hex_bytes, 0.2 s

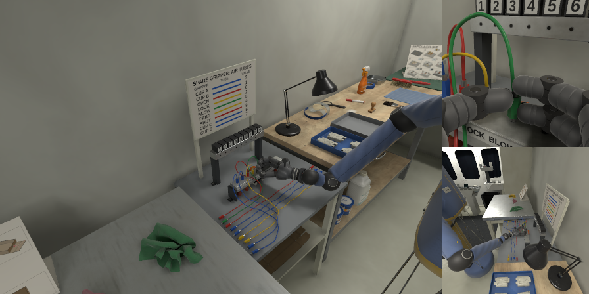R 136 824 1073, -89 1 45, 45 0 89, 1, tips 0 -14 159, 15 6 161, -15 13 161. Base. Camera 941, -4 54 84, 100 7 0

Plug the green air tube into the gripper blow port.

7BA7FF800800800800FFF800800800800800800800800800800800800
